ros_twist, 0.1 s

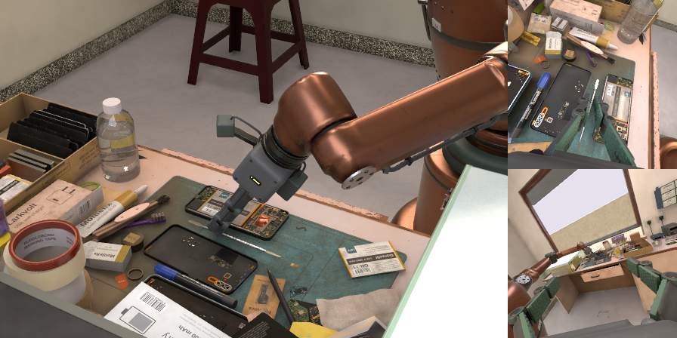R 572 -129 1072, 14 99 -7, 98 -15 -15, 138. L 663 690 795, 48 -22 -85, -43 -90 0, 11. Camera 580 1456 1419, 4 -82 -57, -100 -4 -1

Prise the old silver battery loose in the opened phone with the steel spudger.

right_twist: {linear: {x: 0.000, y: 0.000, z: 0.000}, angular: {x: 0.00, y: 0.00, z: 0.00}}
right_gripper: {position: 0.138}
left_twist: {linear: {x: 0.006, y: -0.021, z: 0.046}, angular: {x: 0.00, y: -0.05, z: 0.91}}
left_gripper: {position: 0.051}
